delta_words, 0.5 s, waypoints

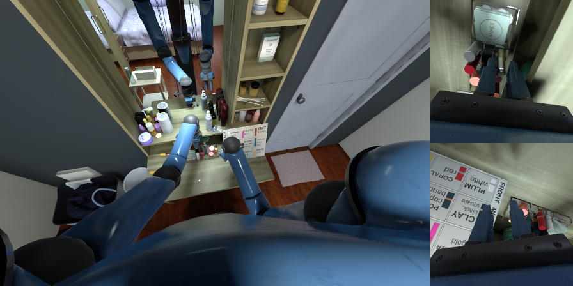R 74 734 379, 2 96 28, -76 20 -62, 30. L -120 787 485, 0 100 0, -21 0 98, 22. Base. Camera 893, 0 85 53, 100 0 0

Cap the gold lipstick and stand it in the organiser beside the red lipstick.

R right 0 tipaway 0 L left 1 up 14 near 1 tipaway 0 B500500500
